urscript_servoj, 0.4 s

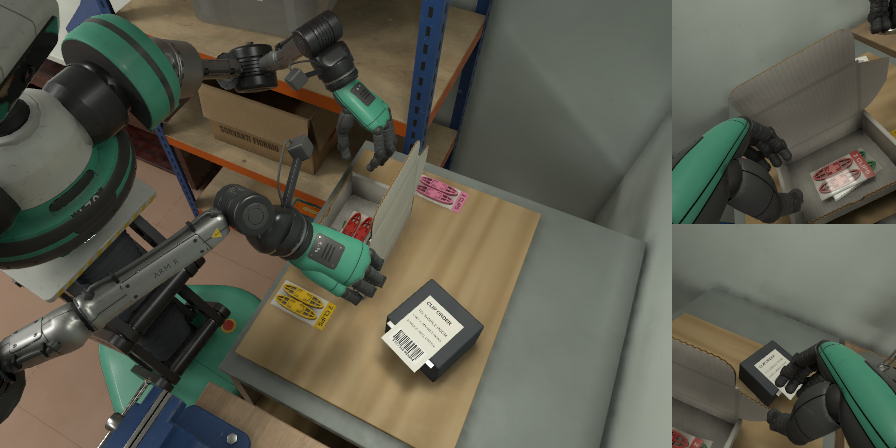R joints 114 15 -95 88 76 -61 84, 540 123 228, -2 36 -93, 100 6 0, 26, tips 15 27 124, 21 67 126, 4 68 125, -12 68 122, -28 70 109. L joints 15 54 21 127 65 -96 30, 429 333 185, 2 -22 -98, -100 -6 0, 35, tips 15 -22 125, 21 -71 125, 4 -71 125, -13 -72 122, -28 -74 110. Torso joints 267. Base. Camera 721 -195 888, -30 46 -83, 85 52 -3
servoj([1.9901, 0.2675, -1.6640, 1.5413, 1.3298, -1.0692, 1.4662]) # right
rq_move(186) # right
set_thumb([0.015, 0.027, 0.124]) # right
set_index([0.021, 0.067, 0.126]) # right
set_middle([0.004, 0.068, 0.125]) # right
set_ring([-0.012, 0.068, 0.122]) # right
set_little([-0.028, 0.070, 0.109]) # right
servoj([0.2561, 0.9426, 0.3708, 2.2136, 1.1355, -1.6736, 0.5266]) # left
rq_move(163) # left
set_thumb([0.015, -0.022, 0.125]) # left
set_index([0.021, -0.071, 0.125]) # left
set_middle([0.004, -0.071, 0.125]) # left
set_ring([-0.013, -0.072, 0.122]) # left
set_little([-0.028, -0.074, 0.110]) # left
set_torso([0.267])
set_base([0.000, 0.000, 0.0000])

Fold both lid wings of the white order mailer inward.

servoj([1.9786, 0.2334, -1.6691, 1.5238, 1.3133, -1.0664, 1.4878]) # right
set_thumb([0.015, 0.026, 0.124]) # right
set_index([0.021, 0.067, 0.125]) # right
set_little([-0.028, 0.069, 0.109]) # right
servoj([0.5097, 1.0038, 0.2737, 1.8199, 1.2820, -1.6371, 0.3628]) # left
rq_move(195) # left
set_thumb([0.015, -0.031, 0.123]) # left
set_index([0.021, -0.064, 0.124]) # left
set_middle([0.004, -0.067, 0.124]) # left
set_ring([-0.013, -0.069, 0.122]) # left
set_little([-0.028, -0.072, 0.109]) # left
set_torso([0.268])
set_base([0.000, 0.000, 0.0005])
